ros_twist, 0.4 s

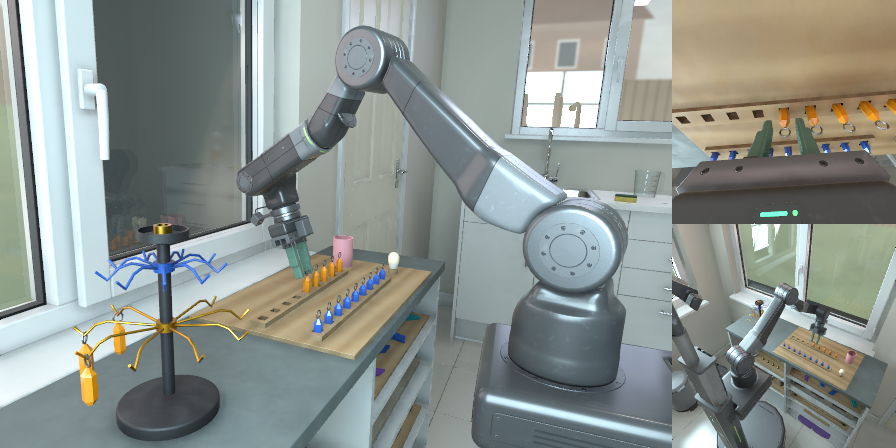R 578 -220 66, -34 2 -94, -7 -100 0, 32. Base. Camera 153 710 381, 34 -92 -19, -93 -36 3

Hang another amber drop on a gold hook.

twist: {linear: {x: -0.015, y: 0.001, z: -0.043}, angular: {x: 0.00, y: 0.01, z: 0.00}}
gripper: {position: 0.000}
cmd_vel: {linear: {x: 0.000, y: 0.000}, angular: {z: 0.000}}
